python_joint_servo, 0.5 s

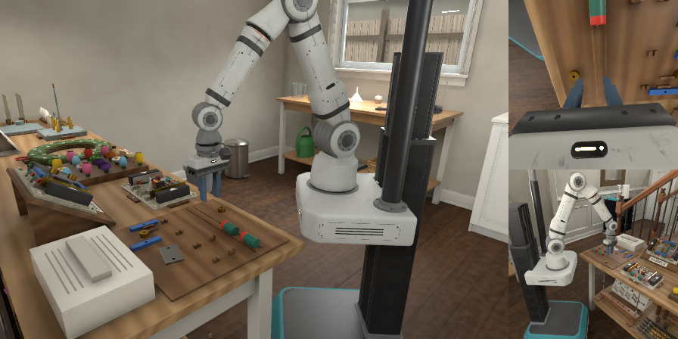R joints -23 18 127 -1 34 68, 431 155 68, 1 -1 -100, 70 71 0, 34. Torso joints 406. Base. Camera 257 1040 459, 5 -94 -33, -100 -6 0
arm.servo_j([-0.400, 0.318, 2.224, -0.015, 0.598, 1.190])
arm.gripper.move(0.034)
torso.move(0.406)
base.move(0.000, 0.000, 0.000)

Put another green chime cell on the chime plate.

arm.servo_j([-0.665, 0.318, 2.265, -0.002, 0.558, 1.444])
